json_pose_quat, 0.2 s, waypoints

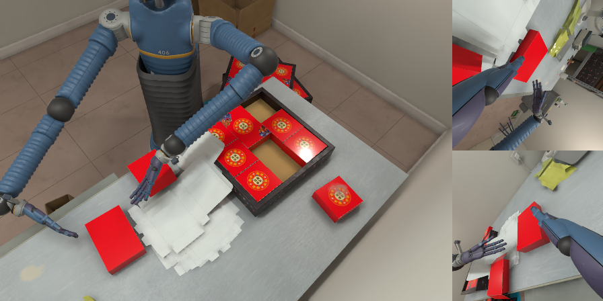R 972 -250 899, -55 83 -5, 76 48 -44, 31, tips 62 120 84, 27 160 111, 4 172 118, -18 162 112. L 897 -16 972, 55 -78 30, -39 8 92, 31, tips 62 -120 84, 27 -160 111, 4 -172 117, -18 -163 112. Camera 1462 356 2063, -56 0 -83, -5 100 3
{"right": {"position": [0.972, -0.250, 0.899], "rotation": [0.665, -0.478, -0.544, -0.183], "gripper": 0.031, "thumb": [0.062, 0.120, 0.084], "index": [0.027, 0.160, 0.111], "middle": [0.004, 0.172, 0.118], "ring": [-0.018, 0.162, 0.112]}, "left": {"position": [0.897, -0.016, 0.972], "rotation": [0.729, 0.581, 0.101, 0.347], "gripper": 0.031, "thumb": [0.062, -0.120, 0.084], "index": [0.027, -0.160, 0.111], "middle": [0.004, -0.172, 0.117], "ring": [-0.018, -0.163, 0.112]}}

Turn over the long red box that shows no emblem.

{"right": {"position": [0.972, -0.250, 0.900], "rotation": [0.664, -0.479, -0.544, -0.183]}, "left": {"position": [0.905, -0.037, 0.965], "rotation": [0.721, 0.591, 0.097, 0.348], "thumb": [0.062, -0.121, 0.084], "index": [0.027, -0.161, 0.111], "ring": [-0.018, -0.162, 0.112]}}
